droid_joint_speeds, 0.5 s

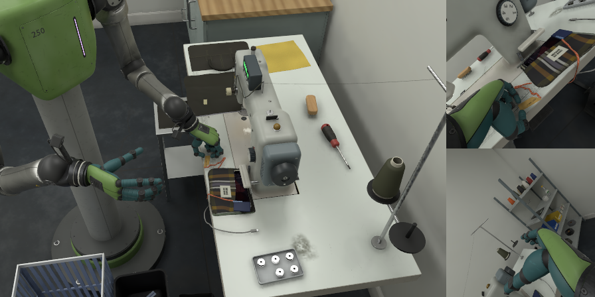R joints 8 17 -6 121 43 -39 70, 558 -114 342, 39 92 -4, 92 -39 3, 96, tips 15 -12 123, 21 106 124, 4 106 125, -13 107 122, -28 104 102. L joints -6 12 -15 112 -16 -77 54, 448 226 -4, 4 -7 -100, -83 -56 1, 8, tips 18 -31 107, 18 -63 108, 7 -44 74, -10 -40 66, -21 -39 59. Camera 1101 -517 1127, -42 53 -74, 78 63 1

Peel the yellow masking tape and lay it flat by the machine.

[0.00, 0.00, 0.00, 0.00, 0.00, 0.00, 0.00, 0.00, 0.000, 0.000, 0.000, 0.000, 0.000, 0.000, 0.000, 0.000, 0.000, 0.000, 0.000, 0.000, 0.000, 0.000, 0.000, 0.00, 0.00, 0.00, 0.00, 0.00, 0.00, 0.00, 0.98, -0.002, -0.003, -0.001, 0.001, 0.015, 0.002, 0.000, 0.000, 0.000, 0.000, 0.000, 0.000, 0.000, 0.000, 0.000]
